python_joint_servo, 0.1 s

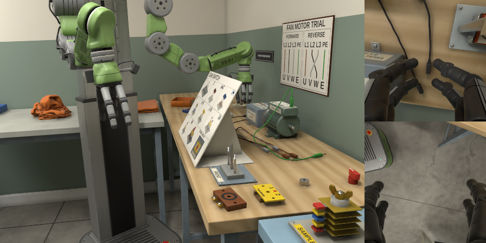R joints 10 -2 70 45 130 140 129, 554 -258 195, 8 6 -100, 98 -20 7, 126, tips 18 -74 147, 18 74 147, -18 74 147, -18 -74 147. L joints 70 -5 49 61 57 -139 -40, 238 585 86, 4 -8 -100, -91 41 -7, 22, tips 18 19 147, 18 -19 147, -18 -19 147, -18 19 147. Torso joints 821. Base. Camera 1321 -586 381, -79 57 -24, 59 81 -4
right.servo_j([0.167, -0.037, 1.225, 0.786, 2.275, 2.442, 2.255])
right.gripper.move(0.126)
right.move_thumb(0.018, -0.074, 0.147)
right.move_index(0.018, 0.074, 0.147)
right.move_middle(-0.018, 0.074, 0.147)
right.move_ring(-0.018, -0.074, 0.147)
left.servo_j([1.229, -0.091, 0.860, 1.060, 1.001, -2.423, -0.703])
left.gripper.move(0.022)
left.move_thumb(0.018, 0.019, 0.147)
left.move_index(0.018, -0.019, 0.147)
left.move_middle(-0.018, -0.019, 0.147)
left.move_ring(-0.018, 0.019, 0.147)
torso.move(0.821)
base.move(0.000, 0.000, 0.000)

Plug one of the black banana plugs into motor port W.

left.servo_j([1.196, -0.116, 0.773, 1.173, 0.844, -2.310, -0.841])
left.move_thumb(0.018, 0.018, 0.147)
left.move_index(0.018, -0.018, 0.146)
